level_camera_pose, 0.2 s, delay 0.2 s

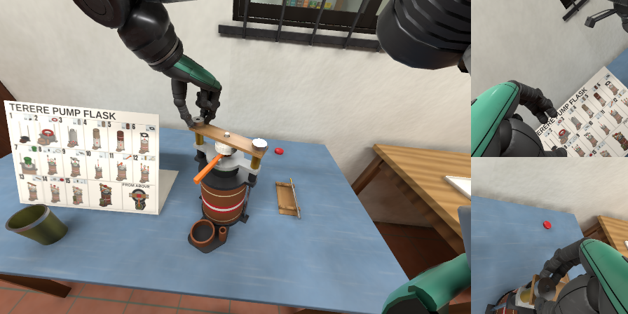R -74 171 330, 0 100 0, 70 0 71, 22, tips 15 29 124, 24 65 126, 6 66 125, -10 43 56, -22 42 51. L -456 0 99, 10 94 34, -28 35 -90, 40, tips 15 -19 124, 24 -74 126, 6 -74 125, -10 -41 66, -21 -39 60. Base. Head -19 27. Camera 469, 5 64 76, 100 -8 0
R482543332500600500570500571022t500500500i500500500m500500500r500500500l500500500 L386500275510594534472535410040t500500500i500500500m500500500r500500500l500500500 B500500500 E500500

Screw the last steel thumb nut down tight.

R482543333500600500556500583027t500497500i500503500m500502500
